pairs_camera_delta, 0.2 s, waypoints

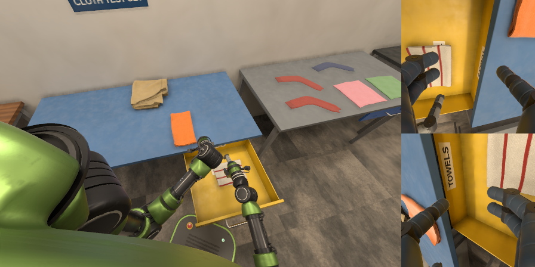R 142 171 849, -16 -9 98, 20 97 12, 49, tips 0 -34 145, 12 33 146, -12 33 146. L 20 96 814, 0 33 94, -23 -92 32, 75, tips 0 46 145, 12 -45 147, -12 -45 146. Base. Head 20 55. Camera 1633, 0 -57 -82

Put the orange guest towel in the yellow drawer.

R: position x=-23 y=-8 z=+3 rotation rx=+3.0 ry=-0.4 rz=+0.3 grip=+1 thumb thumb_x=+0 thumb_y=+0 thumb_z=+0 index index_x=+0 index_y=+0 index_z=+0 middle middle_x=+0 middle_y=+0 middle_z=+0 | L: position x=-24 y=-27 z=+11 rotation rx=-2.1 ry=-0.4 rz=+0.3 grip=+3 thumb thumb_x=+0 thumb_y=+2 thumb_z=+0 index index_x=+0 index_y=-2 index_z=+0 middle middle_x=+0 middle_y=-2 middle_z=+0 | base forward=+0 left=+0 turn_left=+0.0
